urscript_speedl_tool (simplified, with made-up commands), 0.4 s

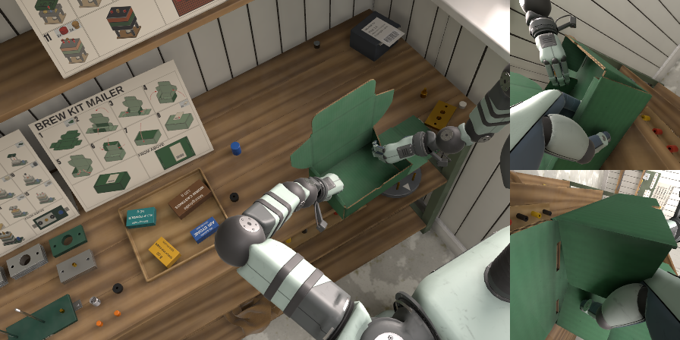R 211 1142 723, -45 59 67, -84 -1 -54, 0, tips 13 37 102, 17 46 105, 4 46 105, -10 43 103. L 56 1141 583, -12 97 19, -83 1 -55, 3, tips 13 -34 102, 17 -50 104, 4 -51 104, -10 -51 103. Base. Camera 2030, -11 85 51, 99 13 0

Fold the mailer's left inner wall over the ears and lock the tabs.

right: speedl(in_tool([0.000, -0.017, 0.000, 0.01, -0.11, 0.01]), a=5)
right: rq_move(255)
right: set_thumb([0.000, 0.000, 0.000])
right: set_index([0.000, 0.000, 0.000])
right: set_middle([0.000, 0.000, 0.000])
right: set_ring([0.000, 0.000, 0.000])
left: speedl(in_tool([0.002, -0.006, -0.002, -0.24, 0.00, 0.01]), a=5)
left: rq_move(255)
left: set_thumb([0.000, 0.000, 0.000])
left: set_index([0.000, 0.000, 0.000])
left: set_middle([0.000, 0.000, 0.000])
left: set_ring([0.000, 0.000, 0.000])
set_base([0.000, 0.000, 0.000])
